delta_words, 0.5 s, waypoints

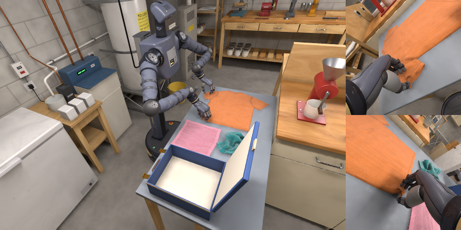R 148 831 955, 1 100 -1, 89 -1 -45, 29, tips 15 25 124, 21 69 126, 4 69 125, -13 69 122, -27 71 109. L 217 830 1252, 1 100 -1, -89 2 45, 33, tips 14 -23 125, 21 -71 125, 3 -71 126, -12 -71 122, -28 -73 109. Base. Camera 854, -6 64 77, 100 9 0

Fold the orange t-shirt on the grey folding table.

R left 2 down 7 away 1 tipnear 1 tipright 1 close 6t500506499i500496499m500499500r500494500l500494500 L left 1 down 9 away 2 tipnear 1 tipright 1 close 2t501499500i500501500m501502500r500501500l500501500 B500500500
